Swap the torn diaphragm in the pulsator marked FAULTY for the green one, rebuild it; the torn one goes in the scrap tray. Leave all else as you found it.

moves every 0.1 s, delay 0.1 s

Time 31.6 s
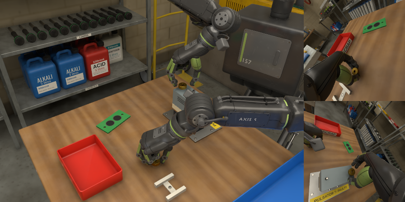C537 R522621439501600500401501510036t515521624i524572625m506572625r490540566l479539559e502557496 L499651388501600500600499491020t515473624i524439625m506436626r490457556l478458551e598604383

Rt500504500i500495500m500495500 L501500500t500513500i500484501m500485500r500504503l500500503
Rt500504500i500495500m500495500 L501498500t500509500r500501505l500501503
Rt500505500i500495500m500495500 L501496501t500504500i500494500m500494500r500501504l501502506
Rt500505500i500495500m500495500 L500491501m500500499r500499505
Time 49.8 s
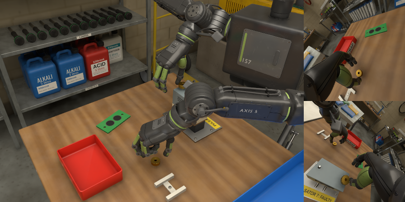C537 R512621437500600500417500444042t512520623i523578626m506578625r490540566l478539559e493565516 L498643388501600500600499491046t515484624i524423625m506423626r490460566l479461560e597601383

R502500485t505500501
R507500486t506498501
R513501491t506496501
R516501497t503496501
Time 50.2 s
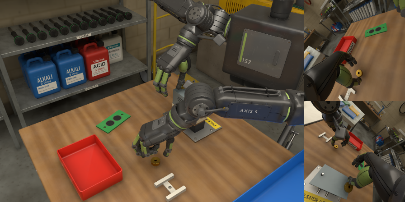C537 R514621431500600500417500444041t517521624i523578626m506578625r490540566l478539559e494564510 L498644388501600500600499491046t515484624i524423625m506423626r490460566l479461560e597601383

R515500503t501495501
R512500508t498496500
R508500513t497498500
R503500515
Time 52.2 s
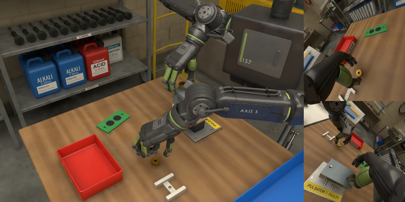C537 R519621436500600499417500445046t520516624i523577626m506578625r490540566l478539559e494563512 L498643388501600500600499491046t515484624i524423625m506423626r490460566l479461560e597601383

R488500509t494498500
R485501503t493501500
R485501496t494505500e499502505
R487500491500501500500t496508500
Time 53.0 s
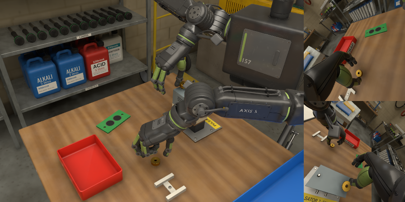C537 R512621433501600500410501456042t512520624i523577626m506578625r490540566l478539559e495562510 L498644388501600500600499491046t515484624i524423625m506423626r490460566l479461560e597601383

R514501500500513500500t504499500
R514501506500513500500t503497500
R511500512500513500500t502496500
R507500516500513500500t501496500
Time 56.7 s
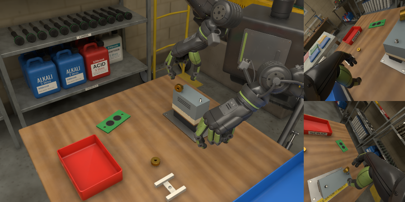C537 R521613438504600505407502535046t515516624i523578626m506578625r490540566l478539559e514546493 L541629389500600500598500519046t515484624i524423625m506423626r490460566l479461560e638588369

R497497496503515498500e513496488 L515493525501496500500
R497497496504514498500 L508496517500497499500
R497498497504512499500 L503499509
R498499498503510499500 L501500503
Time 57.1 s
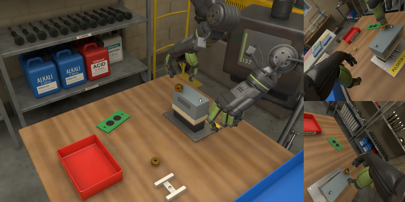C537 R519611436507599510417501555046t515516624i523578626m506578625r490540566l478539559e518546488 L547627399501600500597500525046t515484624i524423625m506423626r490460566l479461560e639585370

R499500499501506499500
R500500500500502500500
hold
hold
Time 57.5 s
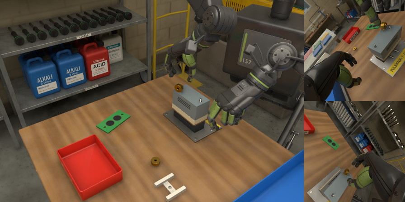C537 R519611435509599511421500561046t515516624i523578626m506578625r490540566l478539559e518546486 L548627399501600500597499525046t515484624i524423625m506423626r490460566l479461560e639585370

hold
hold
hold
L501500501
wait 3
Rt500499500i500501500m500499500
Rt500493501i499508501m499490497
Rt500483501i496518500m498475480
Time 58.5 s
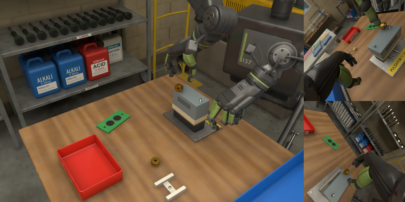C537 R519611435509599511421500561047t515515624i523580626m506575625r490540566l478539559e518546486 L548627399501600500597499525046t515484624i524423625m506423626r490460566l479461560e639585370

Rt500476500i495523499m499468460
Rt500478498i494520497m501479460
Ri495511497m501491473
Rm501499488
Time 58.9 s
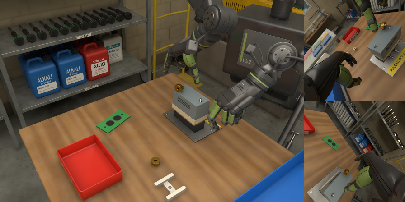C537 R519611435509599511421500561070t515489623i516605624m506544581r490540566l478539559e518546486 L548627399501600500597499525046t515484624i524423625m506423626r490460566l479461560e639585370

Rm500499494
Rm500500496
hold
R500501501t500506502i500497501
R500502501501500499500t500516501i500488501
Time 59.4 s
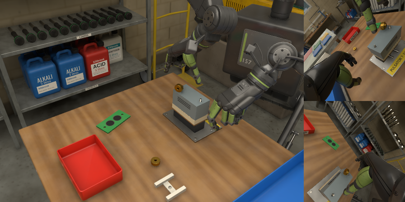C537 R519611435509599511421500561070t515488623i515603625m506544575r490540566l478539559e518546486 L548627399501600500597499525046t515484624i524423625m506423626r490460566l479461560e639585370

R500504501
R500505500501500499500t500511498i500490497
R500504500502500499500t500507494i500492489
R500504501502499499500t501510487i501489482
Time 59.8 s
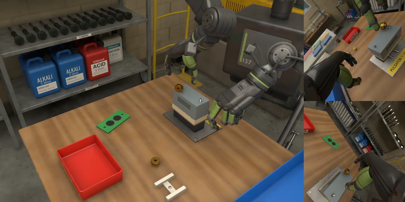C537 R519612435510599512421501561046t515504623i515588624m506544575r490540566l478539559e518547485 L548627399501600500597499525046t515484624i524423625m506423626r490460566l479461560e639585370

R499504501502499499500t501510484i501490485
R499505501502500498500t501509488i500497493
R500505501502500498500i500497498
R500505501t500503498
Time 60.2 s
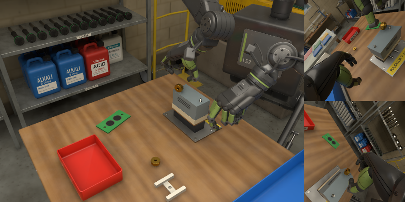C537 R519614435513598516421501561029t516516608i516578608m506544575r490540566l478539559e517549484 L548627399501600500597499525046t515484624i524423625m506423626r490460566l479461560e639585370

R500505500502499499500i501497498m500500499
R500506500502499498500i500499500
R500506501502500498500t500502500i500498500
R499505501502500498500t500501500i500500501
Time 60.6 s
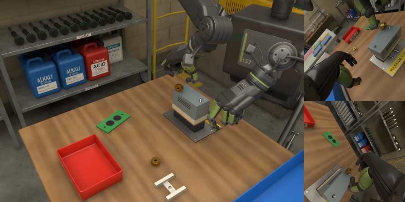C537 R519616435515597519420501560026t516518607i516575607m506544574r490540566l478539559e516550483 L548627399501600500597499525046t515484624i524423625m506423626r490460566l479461560e639585370

R500505501502499499500m500500501
R500505501502499499500
R500504501
R500504500501500499500
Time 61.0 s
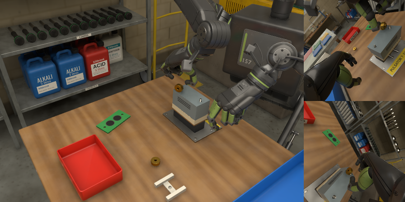C537 R519618436517596522419500559025t516519607i516575608m506544575r490540566l478539559e516552481 L548627399501600500597499525046t515484624i524423625m506423626r490460566l479461560e639585370

R500504500502500499500
R500504501502500499500
R500503501501500499500
R500502501
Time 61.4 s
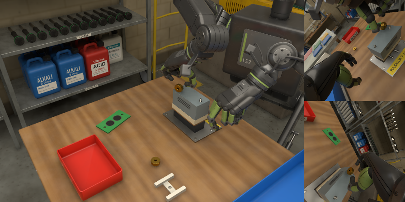C537 R519619436518595524419500559025t516519607i516575608m506544575r490540566l478539559e515553480 L548627399501600500597499525046t515484624i524423625m506423626r490460566l479461560e639585370

hold
hold
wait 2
R500505502
R500510503
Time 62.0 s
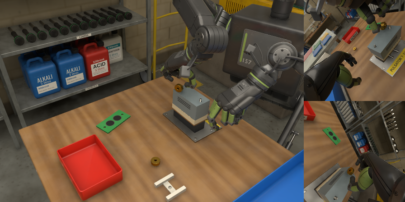C537 R518620436518595524419500559025t516519607i516575608m506544575r490540566l478539559e515553480 L548627399501600500597499525046t515484624i524423625m506423626r490460566l479461560e639585370

R501512503
R501511502
R500509501e501501498
R500507501
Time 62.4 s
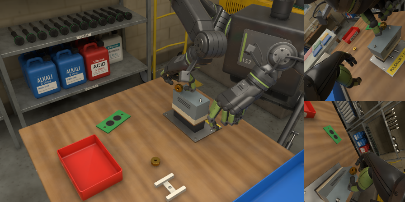C537 R519624437518595524419500559025t516519607i516575608m506544575r490540566l478539559e514554480 L548627399501600500597499525046t515484624i524423625m506423626r490460566l479461560e639585370

hold
hold
R500501500
hold
hold
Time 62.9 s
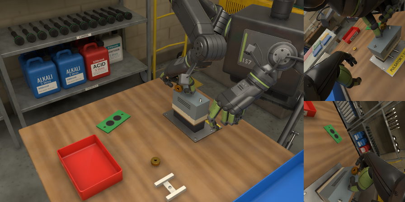C537 R519626437518595524419500559025t516519607i516575608m506544574r490540566l478539559e514555479 L548627399501600500597499525046t515484624i524423625m506423626r490460566l479461560e639585370

Rt500504500i500495500
hold
Ri501495500
Ri501495500
Ri501495500
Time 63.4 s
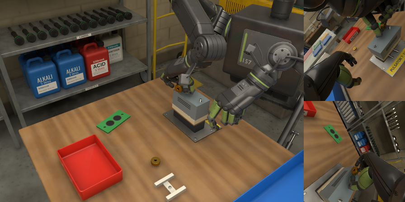C537 R519626437518595524419500559019t516523607i517570608m506544574r490540566l478539559e514555479 L548627399501600500597499525046t515484624i524423625m506423626r490460566l479461560e639585370

Rt501503500i501495500
Rt501503500i500495500
Rt501504500i500495500
Rt500504500i500495500
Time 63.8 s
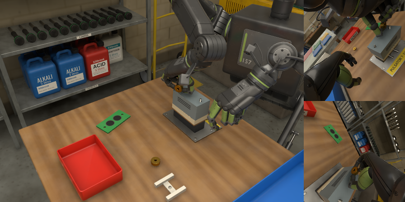C537 R519626437518595524419500559013t517526607i518564608m506544574r490540566l478539559e514555479 L548627399501600500597499525046t515484624i524423625m506423626r490460566l479461560e639585370

Rt500504500i500500499
Rt500501499i500497498m500500499
Rt500502498i501495497m500500497r500500497l501500498
Ri501495498
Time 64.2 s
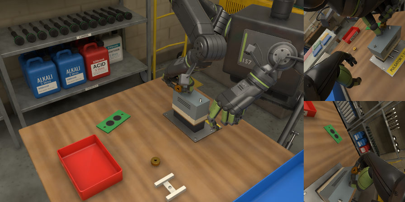C537 R519626437518595524419500559011t517527607i518563608m506544573r490540566l478539559e514555479 L548627399501600500597499525046t515484624i524423625m506423626r490460566l479461560e639585370

Rt500503498i501495498m500500497r500500497l501501497
Rt500503499m500500497r500500497
Rm500500497r500500497l500500498
Rt500501499m500500497r500500497l500500498
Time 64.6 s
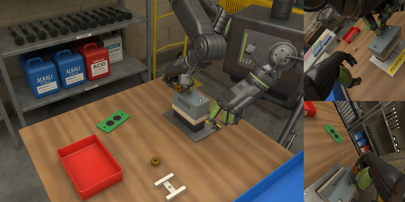C537 R519626437518595524419500559010t518529606i518563608m506544569r490540562l479540556e514555479 L548627399501600500597499525046t515484624i524423625m506423626r490460566l479461560e639585370

Ri501495498m500500497l500500498
Rr500501498l500501498 Lt500503501i500495501m500498500r500500501
Lt500511502i499486502m500491501r500502512l501501504
Lt500521501i498479501m499481501r498488541l501500525
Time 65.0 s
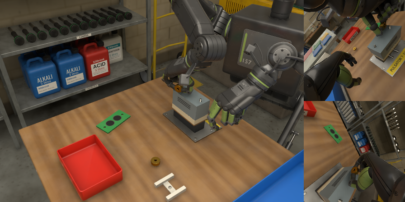C537 R519626437518595524419500559010t518528606i518563608m506544566r490541559l479541553e514555479 L548627399501600500597499525054t515488625i524417627m506420626r491461569l479461561e639585370

Lt500524498i497480499m498476500r496461554l497477546
Li498485497m498480499r496435541l492443540
Lr499450517l492440519
Ll496462499
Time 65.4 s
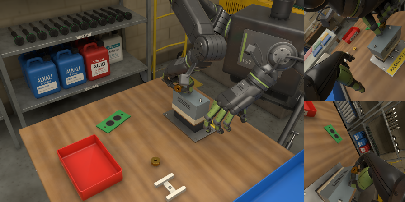C537 R519626437518595524419500559010t518528606i518563608m506544566r490541559l478541553e514555479 L548627399501600500597499525096t515511623i521395625m504395626r486405624l473414609e639585370

Lr501488498l500485495
Lt500495501i500507501m500505499r500500499l501501501
R501500501r500501500 Lt500492501i500508501m500512499r500503499
R501499501t499500500i500496499l500500501 Lt500492501i500507501r500509499l500501501
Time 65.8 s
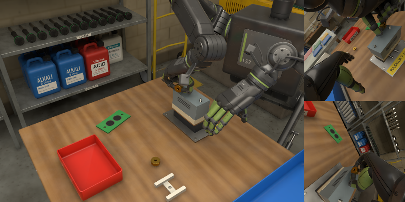C537 R519626437518595524419500559010t518528606i518563608m506544566r490541559l478541553e514555479 L548627399501600500597499525092t515507624i521401625m504399625r487400622l472404606e639585370

R500497501m500500501r500500501 Lt500494500i500505500m500506500r500504500l500501501
R500496501 Lt500497500i500502500r500503500
R500495501t500501499 Lt500496501i500503501m500502501l500502501
R500493501 Lt500499500i499500500m500501500
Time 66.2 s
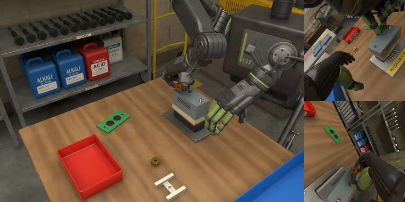C537 R519624437518595524419500559011t517527607i518563608m506544567r490541560l478541554e514554480 L548627399501600500597499525081t515501625i521405626m504406625r487405622l472405607e639585370

R500489501 Lt500495500i500503500m500502500
R500487501500499500500 Lt500493500i500504500m500502500
R495486505499497501500
R489486509497495502500 Lt500503500i500499500m500499500
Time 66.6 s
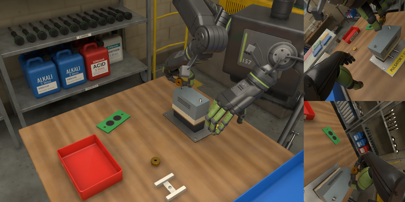C537 R518618437517595524418500558010t517527606i518563608m506544567r490541560l478541554e515552482 L548627399501600500597499525071t515494625i521409626m504408625r487406622l472405607e639585370

R486492513494491504500
R485498514491487505500
R485501515490486505500e489492534
R484503515490486505500e489495535
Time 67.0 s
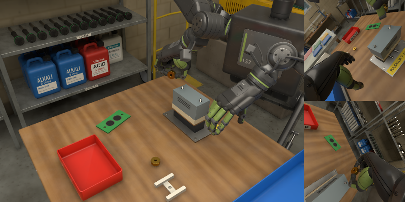C537 R511616443508599515410501543010t517527606i518563608m506544567r490541560l478541554e510548495 L548627399501600500597499525078t515499625i521407626m504407625r487406622l472405607e639585370

R484505515490486505500
R485507514489486504500
R485507514489486503500
R484508514490487502500i501496498m500500501 L499500502
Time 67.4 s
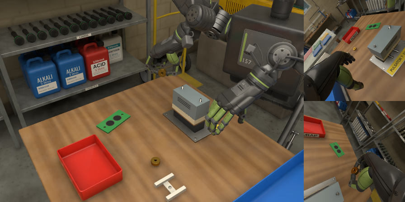C537 R503619448500600499402501522010t517527606i518563608m506544567r490541560l478541554e504550512 L548627399501600500597499525078t515499625i521407626m504407625r487406622l472405607e639585370

R484509514490487502500t500502499e480522543 L496497507500498500500
R485510514489486501500i501495497m500500499r500501499e478532546 L492494513500496500500
R485511514489486500500l501500499e480537548 L487490523500493500500
R485512513489486500500e484543549 L481487532500490500500
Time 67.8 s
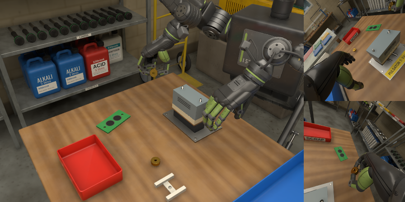C537 R497623453501599483400501501010t518528606i518563608m506544567r490542559l478541554e495563532 L544624405501600500595499531078t515499625i521407626m504407625r487406622l472405607e633582371

R485512513489486500500e488550550 L477486538500488500500
R485513513489486499500 L476486540500487500500
R485514512489487498500 L476488540500487500500
R486515512489487498500 L478493538500488500500e458480530
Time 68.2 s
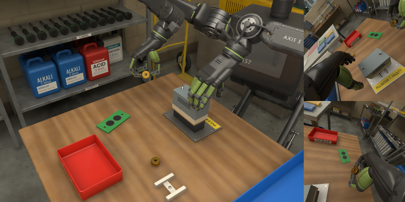C537 R490629458508594468402502479010t518528606i518563608m506544566r490542559l479541553e493585553 L534618421501600500587499548078t515499625i521407626m504407625r487406622l472405607e613572381

R487515512489486498500 L483502530500491500500e468487525
R487516511489486497500 L489511520500494500500
R488518509490486496500 L495521510
R489519508490486495500 L499527502
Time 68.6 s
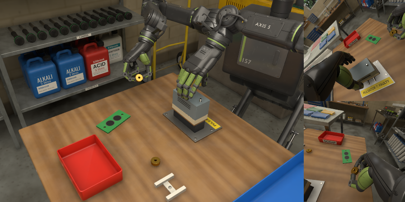C537 R485635462521587456409501459010t518528606i518563608m506544566r490542559l479541553e501605570 L528622431501600500582499557078t515499625i521407626m504407625r487406622l472405607e601570389

R490520507491487495500e517519518 L501525499
R491522506492488496500e513508513 L501517500
R495524504494492498500t499502499m500501499r499500499e508503507 L501509500
R498524502l500500499e504500504
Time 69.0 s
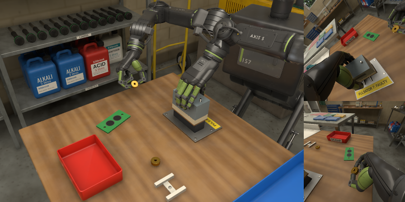C537 R482645465535580450417501444010t518528606i518563608m506544566r490542559l479541553e507611576 L528630431501600500582499557078t515499625i521407626m504407625r487406622l472405607e600574388

R500520500m500501499e500496500
R500513500m500500499
R501507500r500501499
hold
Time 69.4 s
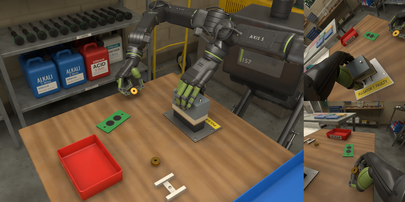C537 R481651465535579450417501444010t517528607i518563608m506545565r490542558l478541552e507610576 L528630431501600500582499557078t515499625i521407626m504407625r487406622l472405607e600574388

hold
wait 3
R501500499
R501500498 L501500498
hold
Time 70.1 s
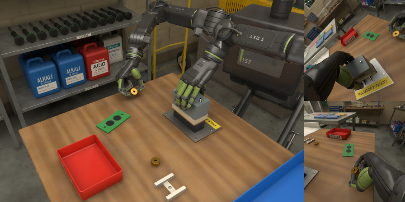C537 R482651465535579450417501444010t517528607i518563608m506544565r490543557l479541552e507610576 L528630431501600500582499557078t515499625i521407626m504407625r487406622l472405607e600574388

hold
hold
R501505500
R501511500
R500511500
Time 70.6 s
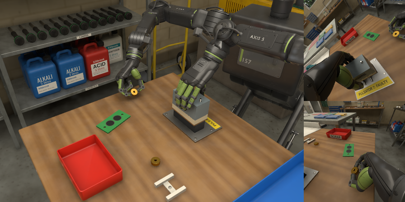C537 R482652465535579450417501444010t517528607i518563608m506544565r490543557l479541552e506610576 L528629431501600500582499557078t515499625i521407626m504407625r487406622l472405607e600574388

R500508499
hold
R501501500
hold
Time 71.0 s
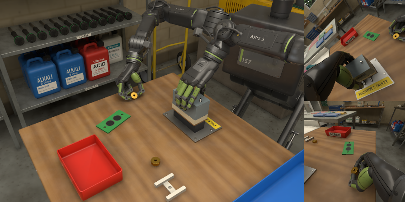C537 R481655464535579450417501444010t517528607i518563608m506544565r490543557l479541552e506609575 L528629431501600500582499557078t515499625i521407626m504407625r487406622l472405607e600574388

hold
hold
Ri501497499
Rt500499500i500499500
Rt500498500i500502500
